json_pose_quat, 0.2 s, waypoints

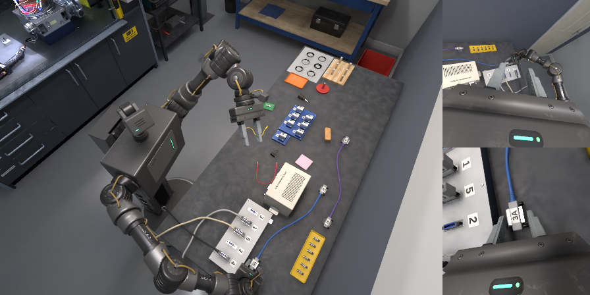R 687 -233 20, 7 64 -76, 97 -22 -10, 44. L 529 49 611, 48 -62 -62, -63 -74 24, 44. Base. Camera 632 -418 1332, -23 47 -85, 92 40 -2
{"right": {"position": [0.687, -0.233, 0.020], "rotation": [0.249, -0.746, -0.571, -0.236], "gripper": 0.044}, "left": {"position": [0.529, 0.049, 0.611], "rotation": [0.250, 0.861, -0.261, 0.357], "gripper": 0.044}, "base": [0.000, 0.000, 0.000]}

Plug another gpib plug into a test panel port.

{"right": {"gripper": 0.004}, "left": {"position": [0.528, 0.049, 0.611]}}
